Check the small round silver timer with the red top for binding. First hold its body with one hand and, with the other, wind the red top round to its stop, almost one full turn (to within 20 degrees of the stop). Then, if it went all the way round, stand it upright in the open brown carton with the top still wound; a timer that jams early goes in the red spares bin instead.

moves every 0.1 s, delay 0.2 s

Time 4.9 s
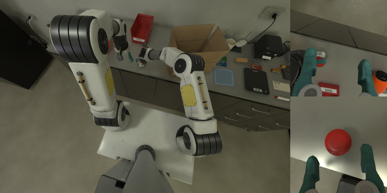C568 R495669400490583554598500519072e540585318 L469637371500600500404500528072e466544303

R497523514497497500500
R497526515
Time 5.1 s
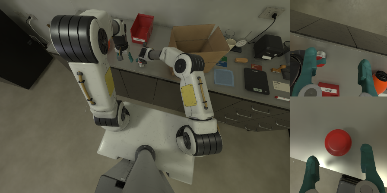C567 R495670401489583554598500519072e540586318 L469637371500600500404500528072e466544303

R497523513
R498517509500499500500
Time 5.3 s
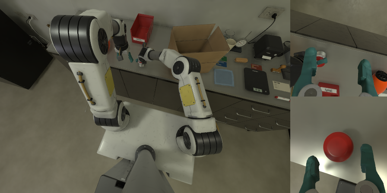C567 R494673403489584552598500521072e540593320 L469636371500600500404500528072e466544303

R500510505
R500504502
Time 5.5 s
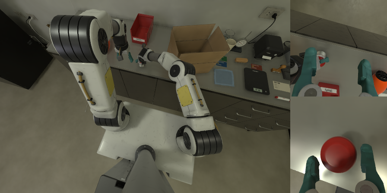C568 R493680407488585551598500522072e538601321 L469637371500600500404500528072e466544303

R500500500501500500500
hold
